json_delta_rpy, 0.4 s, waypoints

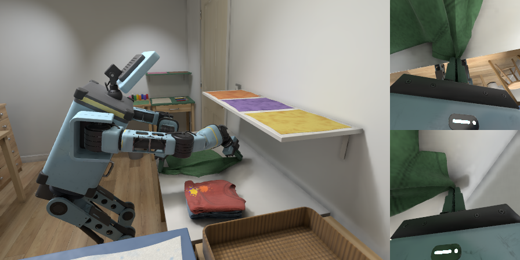R 776 -91 33, 65 2 -76, 58 63 51, 3. L 317 -89 22, -22 1 -97, -44 -90 9, 2. Base. Camera 238 -1144 598, 24 92 -33, 97 -25 -1

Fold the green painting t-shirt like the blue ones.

{"right": {"position": {"x": 0.3, "y": 0.8, "z": 0.0}, "rotation": {"roll": -0.2, "pitch": 0.8, "yaw": -0.2}}, "left": {"position": {"x": 0.0, "y": 0.1, "z": 0.0}, "rotation": {"roll": 0.4, "pitch": 0.3, "yaw": 0.1}, "grip": 0.11}, "base": {"forward": 0.0, "left": -0.5, "turn_left": 0.0}}
